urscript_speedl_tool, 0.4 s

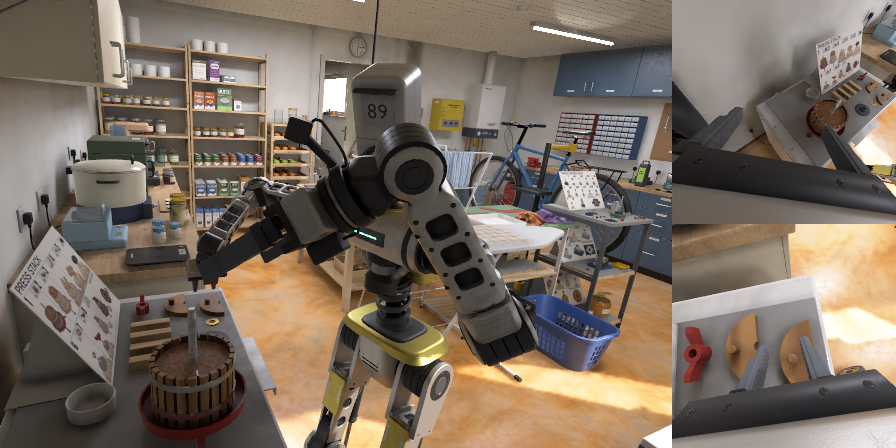R -372 563 1152, -26 83 49, 88 0 47, 44. L -90 170 422, -79 59 17, 33 18 93, 110. Base. Camera 601, 2 28 96, 100 -7 0

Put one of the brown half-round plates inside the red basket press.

speedl(in_tool([-0.069, 0.009, 0.056, 0.01, -0.02, -0.02]), a=5) # right
rq_move(172) # right
speedl(in_tool([0.000, 0.000, 0.000, 0.00, 0.00, 0.00]), a=5) # left
rq_move(0) # left
set_base([0.000, 0.000, 0.000])
